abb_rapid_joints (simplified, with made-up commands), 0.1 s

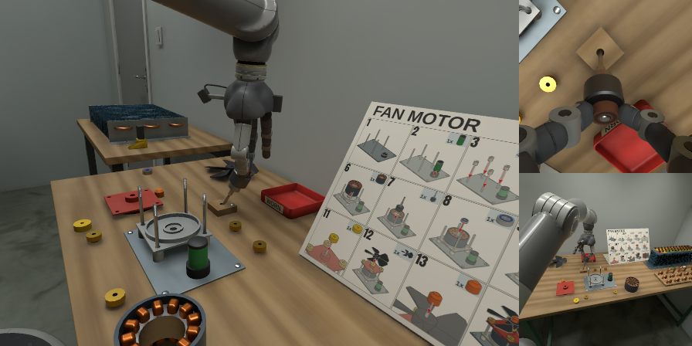R joints 50 49 26 62 -41 87 -90, 626 -396 915, 4 7 -100, 80 59 7, 21, tips 0 -23 174, 30 100 175, 0 22 178, -30 99 175. Torso joints 656. Camera 223 -852 1111, 66 67 -33, 73 -69 5
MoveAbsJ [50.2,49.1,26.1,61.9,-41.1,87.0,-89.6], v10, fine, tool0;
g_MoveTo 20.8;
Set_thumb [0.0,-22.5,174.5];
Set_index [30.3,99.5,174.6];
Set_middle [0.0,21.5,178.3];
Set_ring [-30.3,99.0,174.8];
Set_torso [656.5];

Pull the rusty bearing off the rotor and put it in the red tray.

MoveAbsJ [50.6,49.6,26.4,61.2,-40.4,87.0,-89.7], v30, fine, tool0;
g_MoveTo 5.6;
Set_thumb [0.0,13.5,155.5];
Set_index [30.3,97.5,175.5];
Set_middle [0.0,-34.5,139.2];
Set_ring [-30.3,97.0,175.8];
